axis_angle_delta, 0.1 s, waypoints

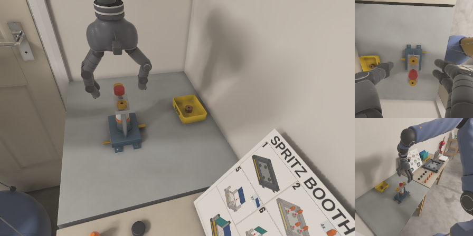R 505 -554 235, 0 0 -100, -75 66 0, 100, tips 0 -62 176, 15 60 178, -15 60 178. Base. Camera 168 -924 578, 65 35 -68, 54 -84 8

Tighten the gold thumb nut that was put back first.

position: -0.9 -0.4 3.2; rotation: 0.07 0.08 0.99 0.5; gripper: 9.9; thumb: 0.0 0.0 0.0; index: 0.0 0.1 0.0; middle: 0.0 0.0 0.0
base: 0.0 0.0 0.0
